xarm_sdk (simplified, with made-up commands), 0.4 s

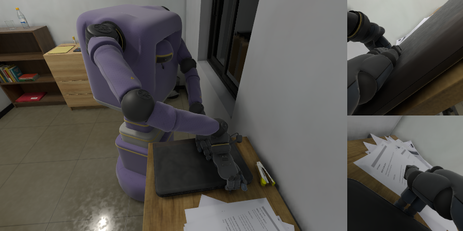R 599 -396 17, 16 -19 -97, 42 -87 24, 0, tips 44 84 67, 26 40 107, 7 40 107. L 471 -252 -25, 24 -37 -90, -52 74 -44, 25, tips 46 -90 63, 26 -130 84, 7 -130 84. Camera 551 -751 569, -31 73 -61, 93 38 -3
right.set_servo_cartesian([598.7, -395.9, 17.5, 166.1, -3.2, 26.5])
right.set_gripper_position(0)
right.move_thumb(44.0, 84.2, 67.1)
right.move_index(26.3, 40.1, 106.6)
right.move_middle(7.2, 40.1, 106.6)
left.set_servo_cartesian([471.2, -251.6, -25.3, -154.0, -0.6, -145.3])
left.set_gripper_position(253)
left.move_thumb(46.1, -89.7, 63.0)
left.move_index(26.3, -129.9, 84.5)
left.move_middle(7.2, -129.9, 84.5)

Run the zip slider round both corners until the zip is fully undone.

right.set_servo_cartesian([613.3, -382.8, 17.4, 166.6, -3.9, 28.2])
right.move_thumb(43.8, 84.2, 67.1)
right.move_index(26.3, 35.7, 103.9)
right.move_middle(7.2, 35.4, 104.3)
left.set_servo_cartesian([471.0, -245.5, -42.7, -156.7, 0.4, -144.9])
left.set_gripper_position(99)
left.move_thumb(45.0, -89.1, 64.4)
left.move_index(26.3, -122.7, 92.6)
left.move_middle(7.2, -121.5, 93.1)
